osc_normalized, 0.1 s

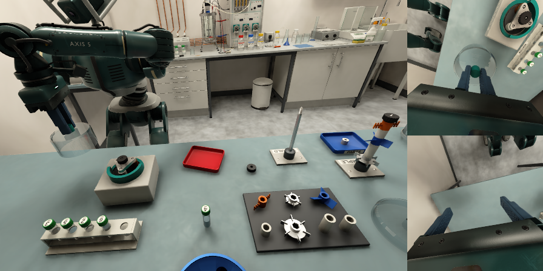R 350 -373 1083, 0 0 -100, 0 100 0, 110. L 496 54 966, 0 0 -100, 98 20 0, 21. Base. Camera 919 426 1203, -82 -2 -57, 2 100 -7

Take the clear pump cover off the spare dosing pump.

[0.000, 0.000, 0.000, 0.000, 0.000, 0.000, -1.00, -0.027, -0.069, -0.101, -0.005, 0.003, -0.190, 0.77, 0.000, 0.000, 0.000]
